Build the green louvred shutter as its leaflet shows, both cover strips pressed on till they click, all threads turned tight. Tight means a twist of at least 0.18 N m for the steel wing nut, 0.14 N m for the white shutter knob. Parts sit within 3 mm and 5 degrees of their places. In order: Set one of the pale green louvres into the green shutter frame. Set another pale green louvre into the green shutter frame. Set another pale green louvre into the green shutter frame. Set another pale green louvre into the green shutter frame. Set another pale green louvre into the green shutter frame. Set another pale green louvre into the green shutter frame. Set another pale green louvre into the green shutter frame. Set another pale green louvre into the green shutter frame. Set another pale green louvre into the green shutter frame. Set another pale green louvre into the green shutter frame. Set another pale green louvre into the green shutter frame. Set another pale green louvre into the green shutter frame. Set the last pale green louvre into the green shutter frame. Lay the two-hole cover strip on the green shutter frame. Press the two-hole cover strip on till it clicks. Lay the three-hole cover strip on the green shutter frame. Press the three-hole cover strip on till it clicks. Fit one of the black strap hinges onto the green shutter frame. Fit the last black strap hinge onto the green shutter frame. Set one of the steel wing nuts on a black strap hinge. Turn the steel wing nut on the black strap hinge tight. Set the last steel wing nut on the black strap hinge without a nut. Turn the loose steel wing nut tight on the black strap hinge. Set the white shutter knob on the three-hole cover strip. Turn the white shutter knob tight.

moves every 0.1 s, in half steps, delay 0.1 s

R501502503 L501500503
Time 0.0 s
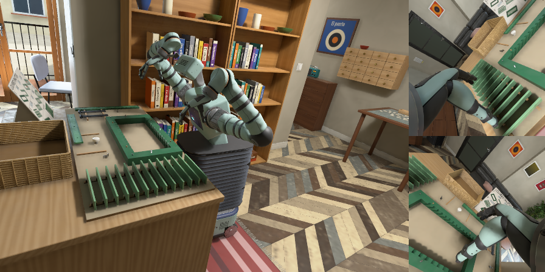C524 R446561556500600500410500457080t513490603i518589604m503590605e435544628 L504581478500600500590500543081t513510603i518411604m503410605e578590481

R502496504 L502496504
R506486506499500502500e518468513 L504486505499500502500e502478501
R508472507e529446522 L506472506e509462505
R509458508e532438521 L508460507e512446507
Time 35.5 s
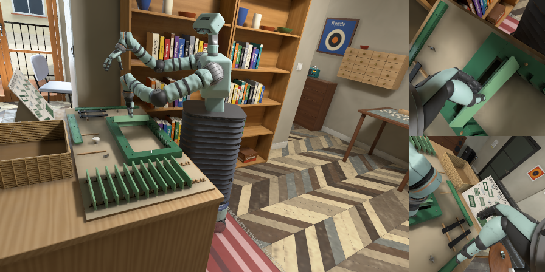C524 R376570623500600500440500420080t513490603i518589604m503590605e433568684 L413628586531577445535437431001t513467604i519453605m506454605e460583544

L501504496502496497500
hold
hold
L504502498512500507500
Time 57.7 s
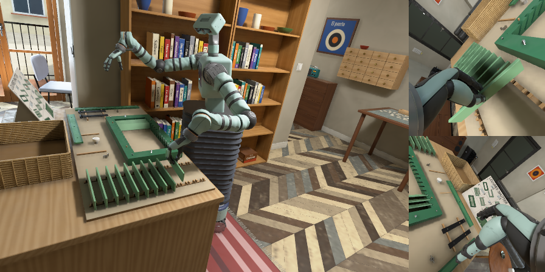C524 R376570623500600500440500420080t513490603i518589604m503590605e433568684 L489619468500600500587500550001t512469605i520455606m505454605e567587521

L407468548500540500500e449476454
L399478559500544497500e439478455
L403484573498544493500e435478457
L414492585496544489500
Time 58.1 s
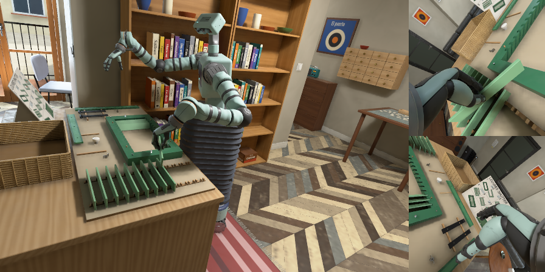C524 R376570623500600500440500420080t513490603i518589604m503590605e433568684 L469612479502600499598498521001t512469605i520455606m505454605e554582511

L426498599495544486500
L439504609493540482500t503485495
L445510614492538481500e424466471
L445512616490538480500e409468475
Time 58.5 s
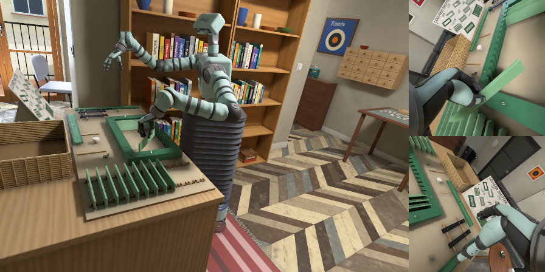C524 R376570623500600500440500420080t513490603i518589604m503590605e433568684 L455612497512599493599487494001t512469605i520455606m505454605e544577505

L448512616491538478500e397474481
L449512614491538478500e386490492
L449510614491538478500e377508508
L450510617491538478500e370520523
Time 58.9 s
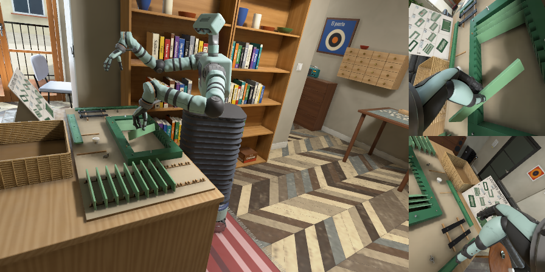C524 R376570623500600500440500420080t513490603i518589604m503590605e433568684 L442615525527594477588467465001t512468605i520455606m505454605e515573502

L449510619492538481500e366526539
L450510617492536481500e368522553
L450512617491536478500e370514567
L450512617491538478500e375508581
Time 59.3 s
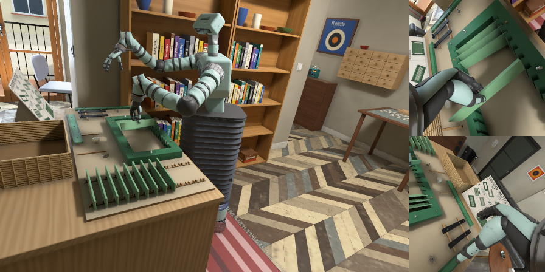C524 R376570623500600500440500420080t513490603i518589604m503590605e433568684 L430617550533586462568450446001t512468605i520455606m505454605e486578514

L453512610492536481500e389504589
L457514600490532483500e406502589
L471520576494524488500e435506576
L486530539498512493500
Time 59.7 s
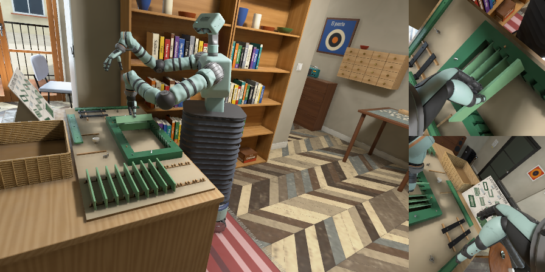C524 R376570623500600500440500420080t513490603i518589604m503590605e433568684 L420620573534577446543436436001t512468605i520455606m505454605e465580533

L496528515
L502514504502502501500
hold
hold
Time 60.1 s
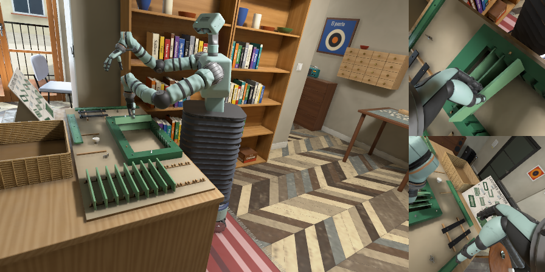C524 R376570623500600500440500420080t513490603i518589604m503590605e433568684 L419624576534576445539435434001t512468605i520455606m505454605e465582535

hold
L503502500496498505500
L504504498494498505500
L504504498494498505500
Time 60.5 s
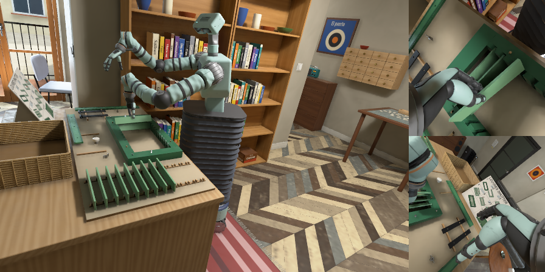C524 R376570623500600500440500420080t513490603i518589604m503590605e433568684 L419625576533576444541435436001t512468605i520455606m505454605e465582535

L504502501492498507500
L504504501492498504500
L504504501495500504500
L504506498498500503500
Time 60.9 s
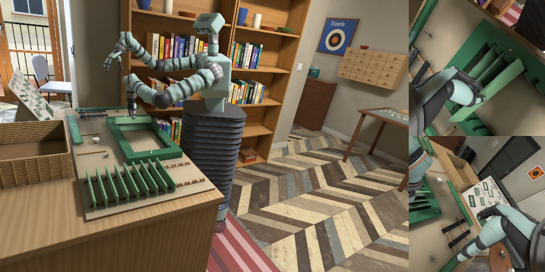C524 R376570623500600500440500420080t513490603i518589604m503590605e433568684 L419625575531574440544433440001t512468605i520455606m505454605e465582535

L506508495
L506508495
L505508496t504485495
L506506499
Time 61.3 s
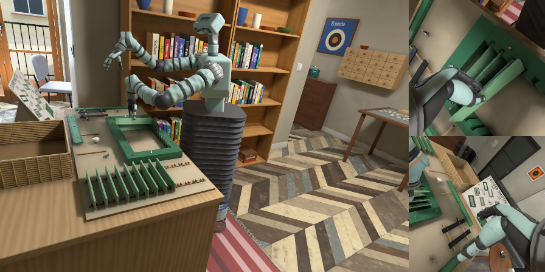C524 R376570623500600500440500420080t513490603i518589604m503590605e433568684 L420626574530574440544433440001t512468605i520455606m505454605e466583534

L507504500
L506504499500498497500
L502506497501496496500
L501508496502494497500
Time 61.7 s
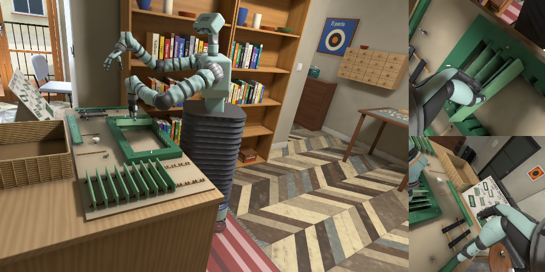C524 R376570623500600500440500420080t513490603i518589604m503590605e433568684 L421627574532574440544433441001t513468605i520455606m505454605e467583534

L499506494504494495500
L500504497
hold
hold
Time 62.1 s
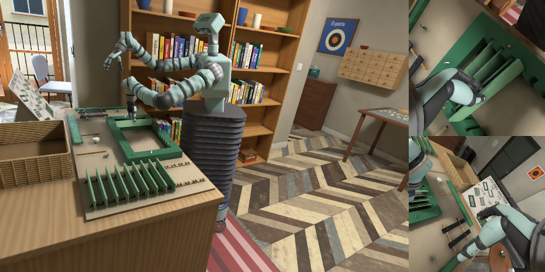C524 R376570623500600500440500420080t513490603i518589604m503590605e433568684 L420628573536574443544433441001t513468605i520455606m505454605e467583534

hold
L504502498513502510500
L508502493527502520500
L510506490533502522500e558538466
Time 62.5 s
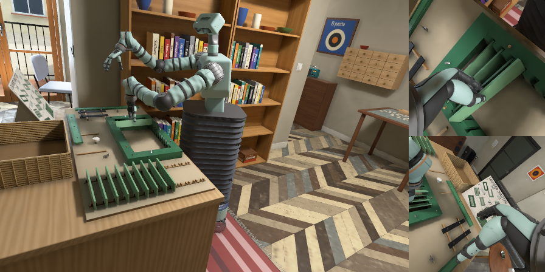C524 R376570623500600500440500420080t513490603i518589604m503590605e433568684 L421629573531579448547439436001t513468605i520455606m505454605e472586530

L511510488533502522500
L511512488532502521500
L510514487532502521500
L510514487532502524500
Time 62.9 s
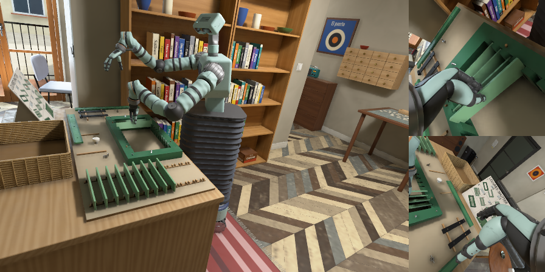C524 R376570623500600500440500420080t513490603i518589604m503590605e433568684 L422630570516594469554466423001t513468605i520455606m505454606e487595523

L510514487529502522500
L509514492525500516500
L505510494518500513500i497510496m499508495
L502508497510500507500
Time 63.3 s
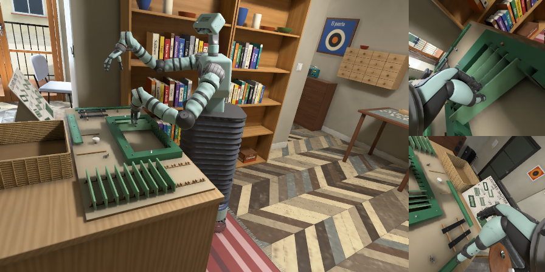C524 R376570623500600500440500420080t513490603i518589604m503590605e433568684 L423632569502599489557490418002t513468605i521454606m505452606e499600522

hold
Lt503488495m500510495
hold
Lt502491497i498509497m500508496
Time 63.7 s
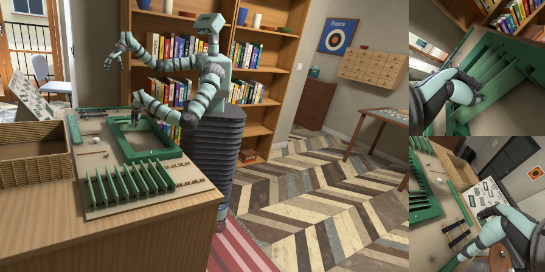C524 R376570623500600500440500420080t513490603i518589604m503590605e433568684 L423633568500600491557493418002t513467604i520453606m506452606e499601522

L500506500t501497499i500503499m499502499
Lt500500501i500499500m499499500
Lt500501500i500499500m499498500
Lt500501500i499498500m499498500
Lt500502500i499498500m499498500
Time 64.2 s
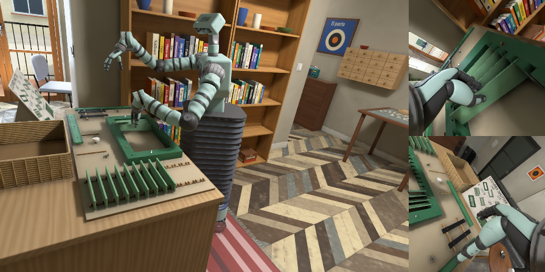C524 R376570623500600500440500420080t513490603i518589604m503590605e433568684 L423633568500600491557493418007t513469605i521451607m505450606e500601522

Lt500504500i500495499m500496500
Lt500504500i500497499m500496499
Li500499499m500496499
Lt500501500m501495500
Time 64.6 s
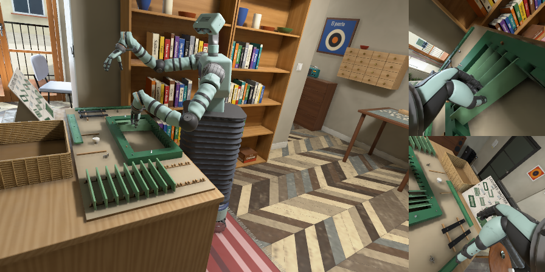C524 R376570623500600500440500420080t513490603i518589604m503590605e433568684 L423633568500600491557493418012t513473605i520447606m505450605e500601522

L501498506i500501500
L496482515t500499500
L494462518m500495502e473486500
L501444496500496500500m500499501
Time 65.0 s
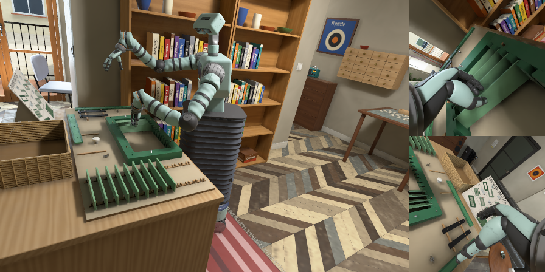C524 R376570623500600500440500420080t513490603i518589604m503590605e433568684 L422630570500600492557493418014t513473605i520448606m506446605e497600522

L515438466502488501500m500503500
L533454430502476501500
L545478399502466501500e579470454
L549490387503462502500e593476462
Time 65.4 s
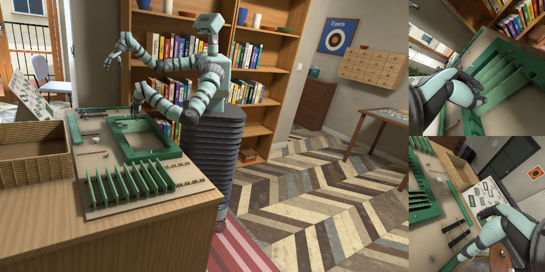C524 R376570623500600500440500420080t513490603i518589604m503590605e433568684 L427619558500600492568494426012t513473605i520448606m506448605e508592512

L549492387503460502500e591472468
L547492388502460501500e585470476
L547490388502460501500e578472486
L548490389503460500500e573476492
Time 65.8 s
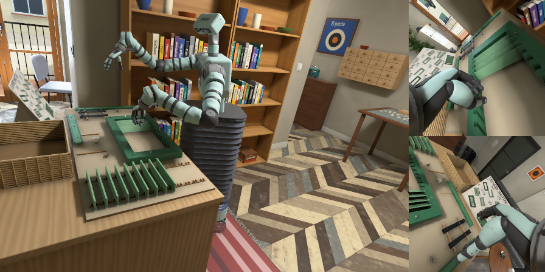C524 R376570623500600500440500420080t513490603i518589604m503590605e433568684 L437616533500600495586498450012t513473605i520448606m506448605e529587507

L549492387502460501500e567480497
L549490384500460500500e557482500
L551490386500460500500e548484503
L551492386502460501500e542486504
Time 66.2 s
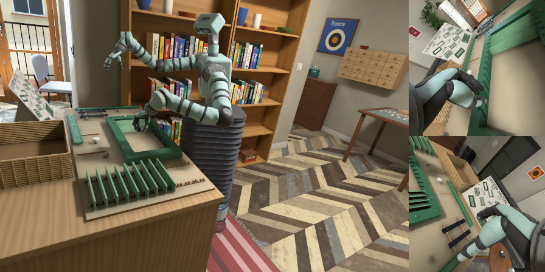C524 R376570623500600500440500420080t513490603i518589604m503590605e433568684 L448613508500600498598499478012t513473605i520448606m506448605e543584508

L552494387502460501500e535488504
L559498392500456500500e532492507
L568504396500454500500e534496511
L582514407500452500500e542502517
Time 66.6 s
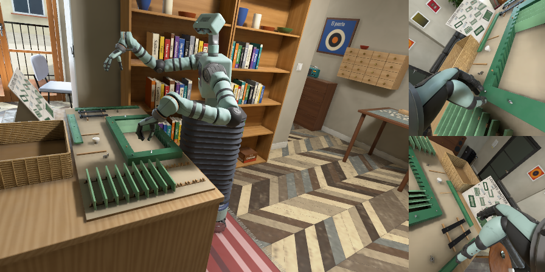C524 R376570623500600500440500420080t513490603i518589604m503590605e433568684 L460612483499600500600501510012t513473605i520448606m506448605e551583510

L591524418498450499500
L589530431498452499500
L579534444498458499500
L554538465498474499500
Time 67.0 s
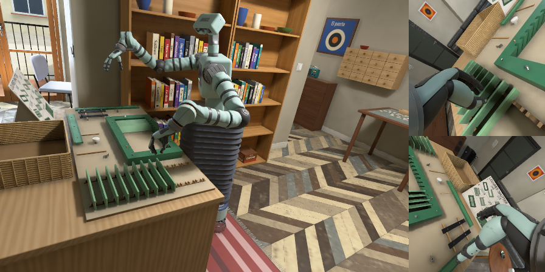C524 R376570623500600500440500420080t513490603i518589604m503590605e433568684 L478617466499600501590501544012t513473605i520448606m506448605e561586516

L526540485498488499500
L508526496
hold
hold
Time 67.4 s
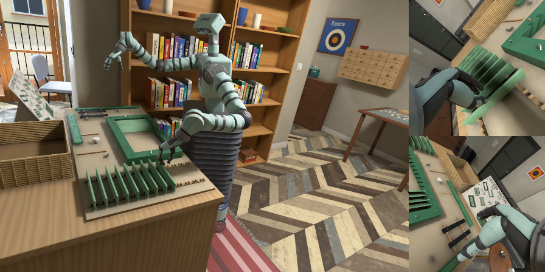C524 R376570623500600500440500420080t513490603i518589604m503590605e433568684 L483623462499600500586501551012t513473605i520448606m506448605e561588518

hold
L504516501t500504500i500497500m500497500
L504530501
L503534502501500498500t500503500
